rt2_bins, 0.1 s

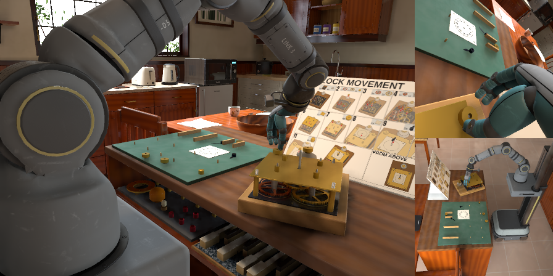R 601 82 114, 2 0 -100, 54 84 1, 31, tips 12 18 104, 20 61 105, 6 61 105. Base. Camera -28 -344 323, 65 71 -26, 74 -67 1

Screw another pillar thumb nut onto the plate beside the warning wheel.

0 128 128 126 128 128 151 158 128 128 128 128 128 128 128 128 128 128 128 128
